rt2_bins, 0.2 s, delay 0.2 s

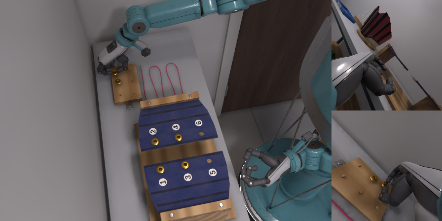R 653 -396 786, 0 0 -100, 100 3 0, 7, tips 18 30 106, 18 61 107, 7 44 71. L 373 37 822, 83 -54 10, -55 -84 0, 15, tips 18 -26 107, 17 -68 107, 6 -43 75. Base. Camera 636 326 1674, -11 -51 -85, -97 25 -3

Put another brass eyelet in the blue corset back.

0 128 128 155 128 128 130 255 127 128 129 128 128 128 128 128 127 128 128 128 128 128 128 216 128 128 128 128 128 128 128 128 128 128 128 128
